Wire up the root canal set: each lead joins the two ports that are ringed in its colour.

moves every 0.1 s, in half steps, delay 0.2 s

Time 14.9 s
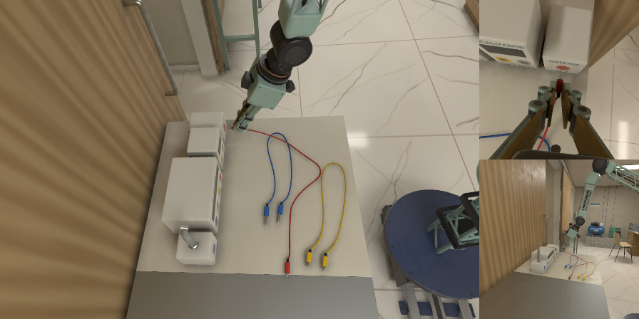C558 R479694402455589502504500600011e552506389

R483500504
R481500504
R481498501
R481500501
R480502502501502502500
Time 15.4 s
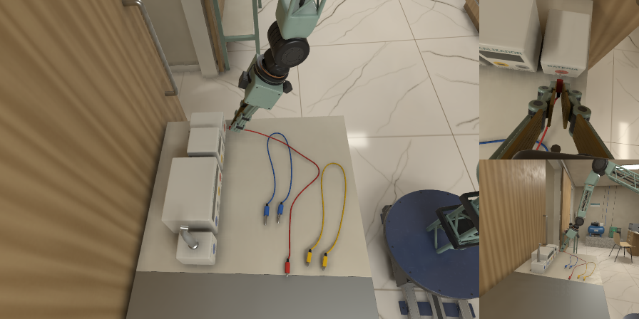C558 R476694402454589502505500600011e551507389

R474500501
R471500501
hold
hold
R486500500
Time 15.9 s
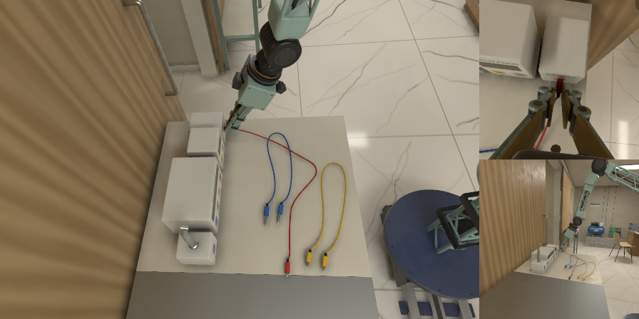C558 R473694403457590503506500600011e551508387

R493500500
R497500500
R502500499
hold
hold
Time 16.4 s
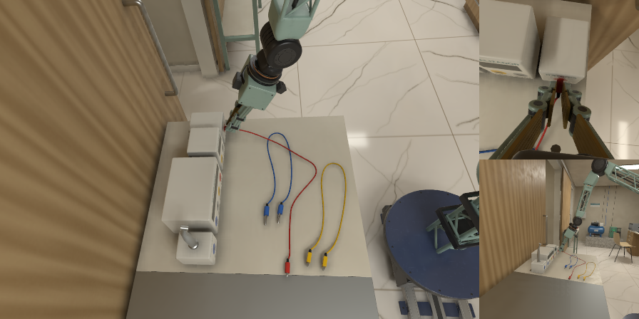C558 R473694402454589503506500600011e551508388

R502500499499498498521
hold
hold
hold
hold
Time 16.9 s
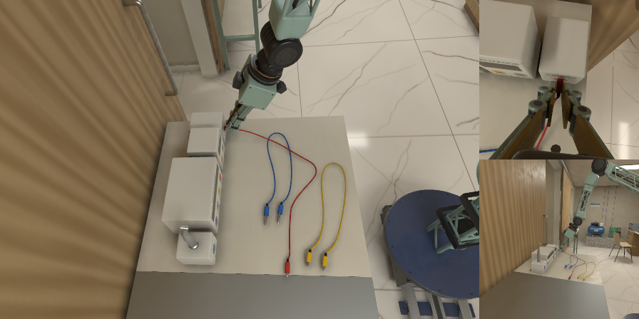C558 R473694402454589502506500600016e551508388

hold
R502498499
R507486493
R516472481
R523466460500490500500
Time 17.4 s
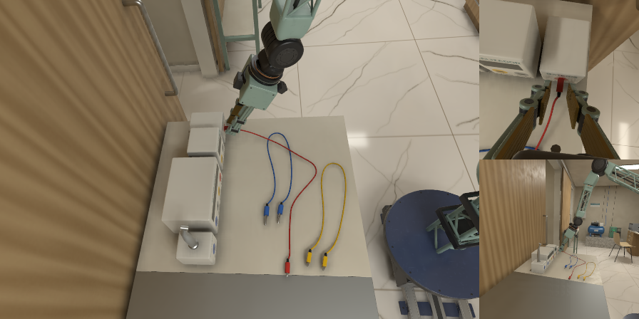C558 R474693402454589502506500600033e551507388

R530468438502476499500
R533474418502466499500
R536478402499462498500
R538484393499460498500
R538490390499460498500
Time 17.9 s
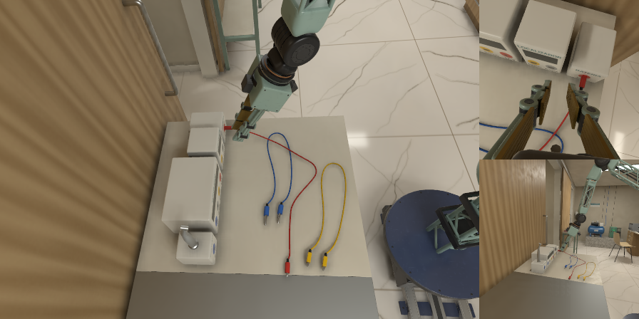C558 R482685385454589494485499599033e556498380

R537492389498458497500
R535496390498458497500
R534498391498458497500
R534500388496458498500
R534502388496458498500
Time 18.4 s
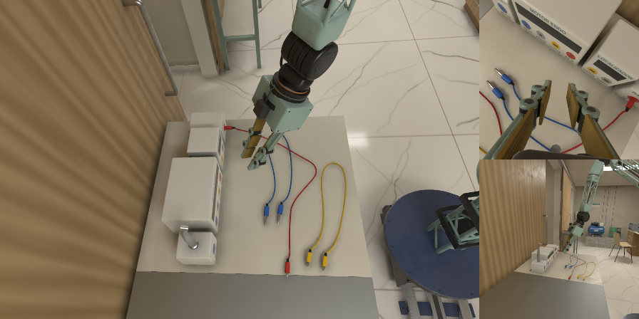C558 R491683357460589480451497587033e556493368

R534504388496458498500
R534504391499458498500
R534506391499458498500
R533510389498458497500
R531512391496458498500
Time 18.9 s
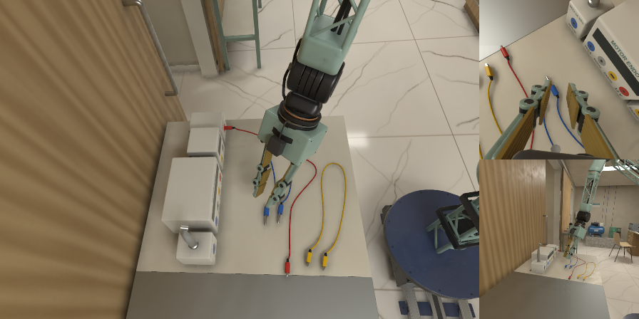C558 R500683328470590468423497564033e555493354

R529514395496458498500
R527518403499458498500
R523520418499460498500
R519520433499460498500
R512522455496466498500
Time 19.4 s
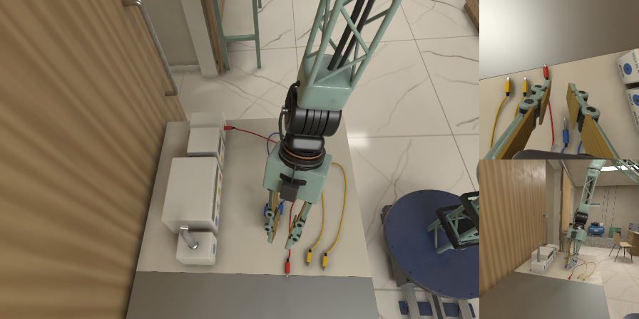C558 R507687302485591461405498532033e552497338

R508522473497474500500
R504516488497486500500
hold
hold
R500500500500500500500
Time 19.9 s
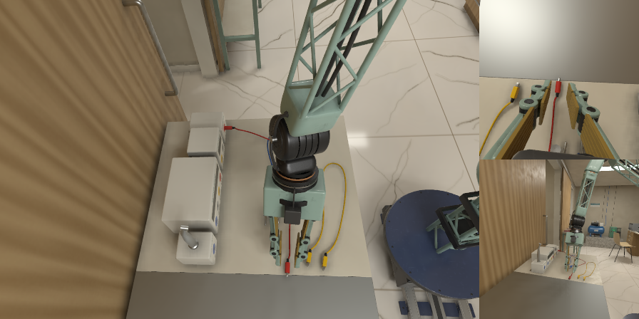C558 R509691295494590458401499514033e549502334

hold
hold
R500516500
R499532498
R499542498
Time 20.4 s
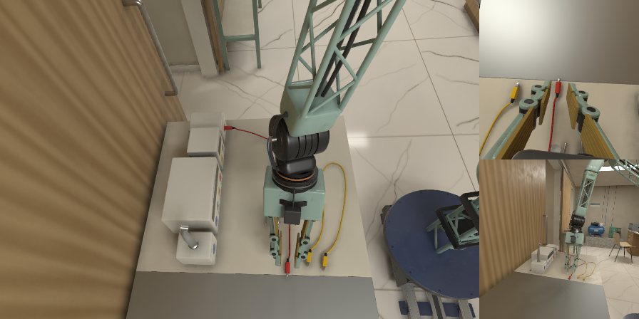C558 R509692295494590458401499513033e548503334

R502540499499498498500
R502528499
R500520500
hold
hold
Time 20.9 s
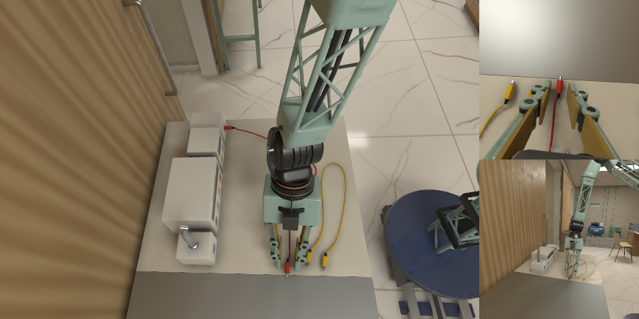C558 R509701295495590457401501513032e543510334

hold
R500504500500500500490
R500504500500500500490
R500504500500500500490
R499502498500500500473
hold
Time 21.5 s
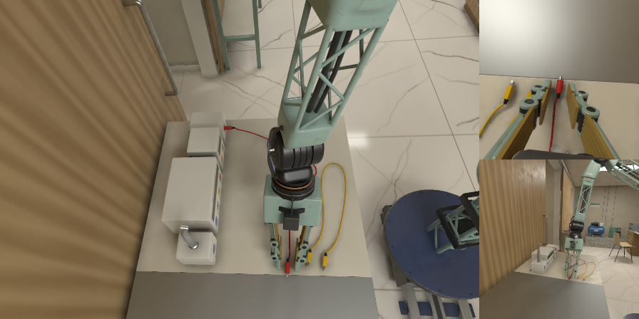C558 R509701295495590457401500513023e543510334

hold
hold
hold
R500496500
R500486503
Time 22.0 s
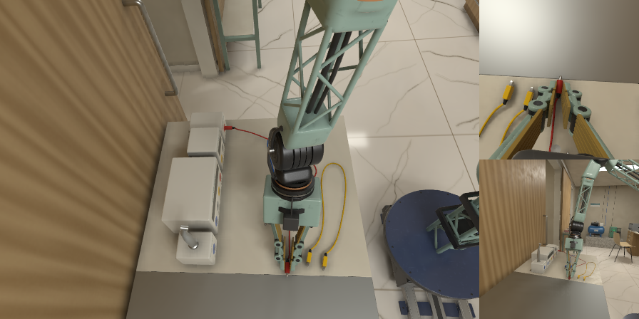C558 R509701295495590457401500513011e543511334

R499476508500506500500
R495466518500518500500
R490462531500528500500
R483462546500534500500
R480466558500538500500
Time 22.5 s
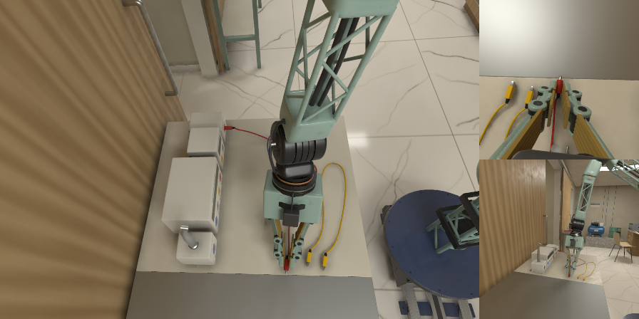C558 R508696298491590457402500521012e547504337

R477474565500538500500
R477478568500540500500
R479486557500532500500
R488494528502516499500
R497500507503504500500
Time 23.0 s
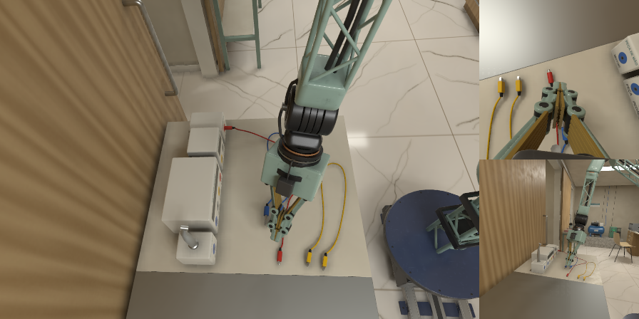C558 R502688313477590462415500553000e551497346

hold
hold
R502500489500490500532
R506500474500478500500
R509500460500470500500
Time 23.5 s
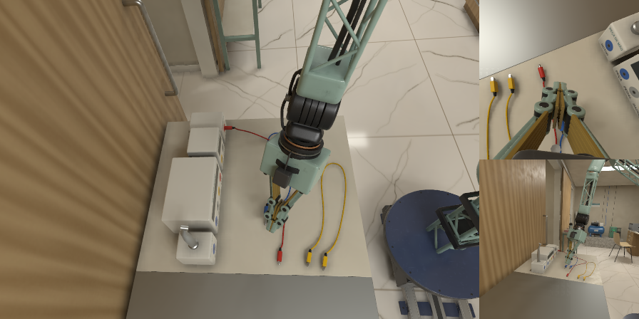C558 R502688315475590464417500556000e551497346

R510504454502466499500
R509510457502466499500
R508514465500466500500
R507514478499470498500
R505514489499476498500
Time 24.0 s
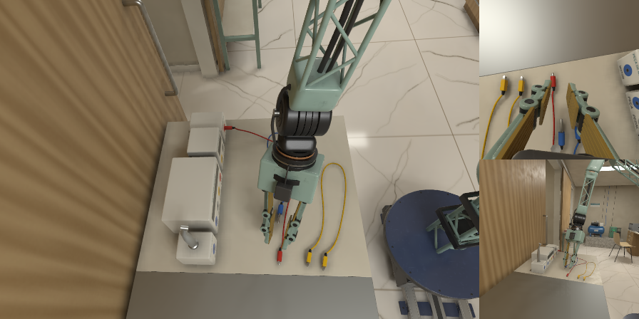C558 R504689305486590459405499531032e550500340

hold
hold
R500500500
hold
R500504500
